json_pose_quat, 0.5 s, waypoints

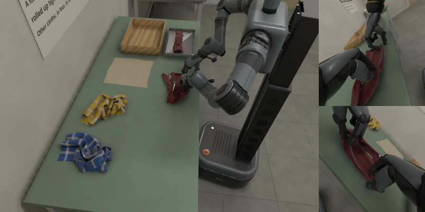R 360 -7 26, 0 1 -100, 87 48 1, 25, tips 17 26 124, 25 68 124, 6 68 125, -13 40 67. L 346 138 46, 9 -11 -99, -60 79 -14, 0, tips 17 -38 124, 24 -52 125, 6 -48 125, -14 -42 56. Base. Camera 164 1127 963, 23 -64 -73, -94 -34 1
{"right": {"position": [0.360, -0.007, 0.026], "rotation": [0.001, 0.508, 0.862, 0.003], "gripper": 0.025, "thumb": [0.017, 0.026, 0.124], "index": [0.025, 0.068, 0.124], "middle": [0.006, 0.068, 0.125], "ring": [-0.013, 0.040, 0.067]}, "left": {"position": [0.346, 0.138, 0.046], "rotation": [0.024, -0.317, 0.946, -0.066], "gripper": 0.000, "thumb": [0.017, -0.038, 0.124], "index": [0.024, -0.052, 0.125], "middle": [0.006, -0.048, 0.125], "ring": [-0.014, -0.042, 0.056]}, "base": [0.000, 0.000, 0.000]}

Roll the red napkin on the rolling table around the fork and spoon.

{"right": {"position": [0.361, -0.007, 0.020], "gripper": 0.026}, "left": {"rotation": [0.024, -0.315, 0.946, -0.065], "thumb": [0.020, -0.063, 0.114], "index": [0.023, -0.039, 0.120], "middle": [0.006, -0.036, 0.118], "ring": [-0.013, -0.042, 0.057]}, "base": [0.000, 0.000, 0.001]}
